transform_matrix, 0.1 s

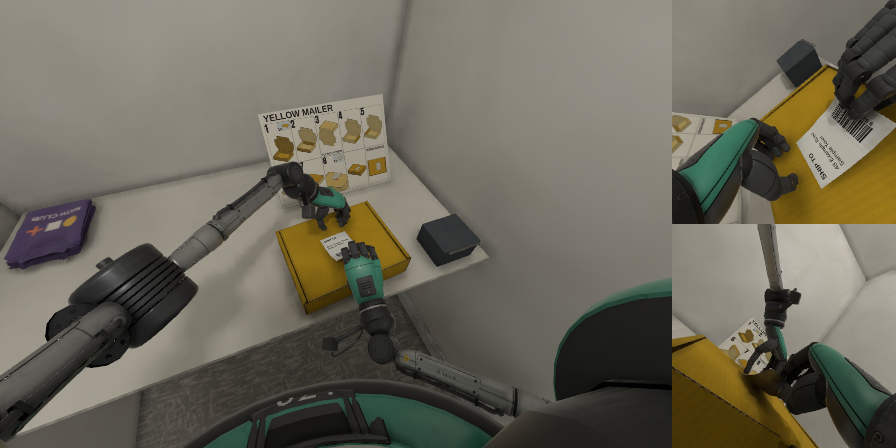R 407 -116 109, 87 -6 -49, 50 13 86, 0, tips 16 45 120, 21 57 123, 4 58 124, -13 57 122, -28 59 109. L 532 -99 85, -1 0 -100, -19 98 0, 34, tips 15 -22 124, 21 -71 125, 3 -71 125, -12 -72 122, -27 -73 109. Base. Head -11 49. Camera 86 -16 626, 63 -13 -76, -20 -98 0
right matrix: -0.012 0.498 0.867 0.407 0.989 0.132 -0.063 -0.116 -0.146 0.857 -0.494 0.109; gripper: 0.000; thumb: 0.016 0.045 0.120; index: 0.021 0.057 0.123; middle: 0.004 0.058 0.124; ring: -0.013 0.057 0.122; little: -0.028 0.059 0.109
left matrix: -0.983 -0.186 -0.006 0.532 -0.186 0.983 0.001 -0.099 0.006 0.002 -1.000 0.085; gripper: 0.034; thumb: 0.015 -0.022 0.124; index: 0.021 -0.071 0.125; middle: 0.003 -0.071 0.125; ring: -0.012 -0.072 0.122; little: -0.027 -0.073 0.109
base: 0.000 0.000 0.000
head: -0.200 0.849

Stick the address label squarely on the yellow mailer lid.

right matrix: -0.012 0.499 0.867 0.407 0.989 0.132 -0.063 -0.116 -0.146 0.857 -0.495 0.109; thumb: 0.017 0.049 0.119; index: 0.021 0.053 0.123; middle: 0.004 0.056 0.124; ring: -0.013 0.056 0.122; little: -0.028 0.057 0.109
left matrix: -0.983 -0.186 -0.009 0.532 -0.186 0.983 0.004 -0.098 0.008 0.006 -1.000 0.088; gripper: 0.035; thumb: 0.016 -0.022 0.124; middle: 0.003 -0.073 0.126
